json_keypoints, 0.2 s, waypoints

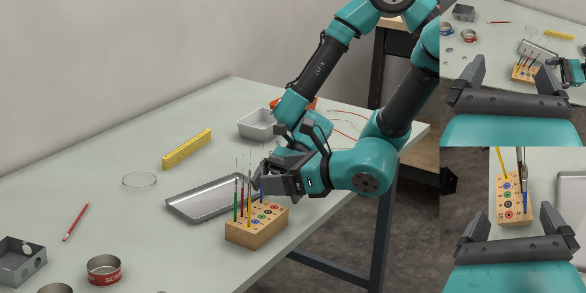R 613 -41 79, 38 80 -46, 90 -43 0, 94. L 589 149 214, 89 -32 -32, -34 -94 0, 94. Camera 492 1347 826, 16 -89 -42, -98 -18 1
{"right": {"points": [567.6, -136.9, 134.3, 562.0, -16.2, 79.1, 664.9, -65.3, 79.0]}, "left": {"points": [482.2, 187.8, 252.5, 569.6, 95.4, 214.2, 608.4, 202.6, 213.8]}}

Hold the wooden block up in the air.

{"right": {"points": [569.8, -133.0, 127.9, 563.9, -12.2, 72.9, 666.6, -61.6, 71.6]}, "left": {"points": [482.2, 188.0, 252.4, 569.6, 95.6, 214.0, 608.4, 202.8, 213.7]}}
